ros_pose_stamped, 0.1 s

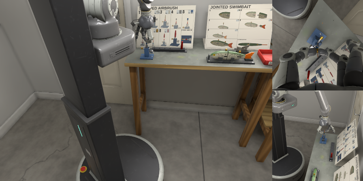R 511 212 938, 1 3 -100, 34 94 4, 3, tips 0 -15 157, 30 100 174, 0 11 160, -30 99 174. Base. Camera -343 -645 1471, 51 60 -62, 73 -68 -7
pose: {position: {x: 0.5113, y: 0.2125, z: 0.9380}, orientation: {x: 0.173, y: 0.985, z: 0.018, w: 0.004}}
gripper: {position: 0.0028}
thumb: {thumb_x: 0.0000, thumb_y: -0.0147, thumb_z: 0.1574}
index: {index_x: 0.0303, index_y: 0.0996, index_z: 0.1738}
middle: {middle_x: 0.0000, middle_y: 0.0114, middle_z: 0.1596}
ring: {ring_x: -0.0303, ring_y: 0.0989, ring_z: 0.1744}
base: {forward: 0.0000, left: 0.0000, turn_left: 0.000}

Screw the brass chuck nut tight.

pose: {position: {x: 0.5122, y: 0.2122, z: 0.9368}, orientation: {x: 0.385, y: 0.923, z: 0.017, w: 0.008}}
gripper: {position: 0.0000}
thumb: {thumb_x: 0.0000, thumb_y: -0.0005, thumb_z: 0.1479}
index: {index_x: 0.0303, index_y: 0.0952, index_z: 0.1761}
middle: {middle_x: 0.0000, middle_y: -0.0122, middle_z: 0.1439}
ring: {ring_x: -0.0303, ring_y: 0.0943, ring_z: 0.1763}
base: {forward: 0.0002, left: 0.0000, turn_left: 0.000}
